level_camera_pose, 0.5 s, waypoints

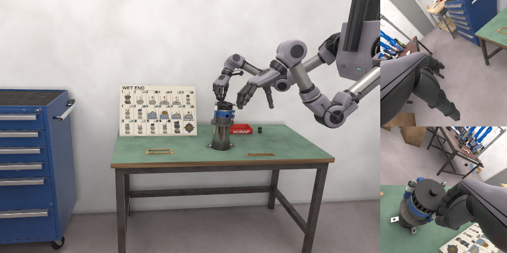R 204 366 1739, -1 100 1, -58 1 -81, 22, tips 15 28 125, 22 66 126, 5 65 126, -11 40 66, -27 38 59. L 245 241 1047, 0 100 0, 100 0 6, 96, tips 15 12 123, 26 -105 124, 5 -106 125, -16 -106 122, -40 -102 103. Base. Camera 653, 1 30 95, 100 -4 0
R551592685499600501442501419022t500500500i500500500m500500500r500500500l500500500 L561560512500600500600500506096t500500500i500500500m500500500r500500500l500500500 B500500500

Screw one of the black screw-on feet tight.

R551591685499600500436500423005t500507498i500498499m500497498r500500497l500500497
